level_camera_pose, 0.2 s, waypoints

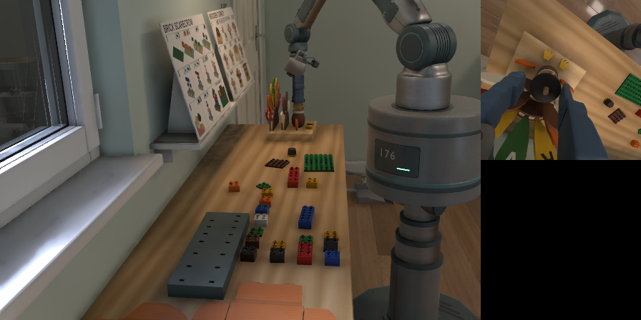R 210 421 1997, 1 99 -12, 5 -12 -99, 60. Base. Camera 569, -1 31 95, 100 4 0
R553605749501599488505488401060 B500500500

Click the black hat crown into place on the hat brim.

R553603749
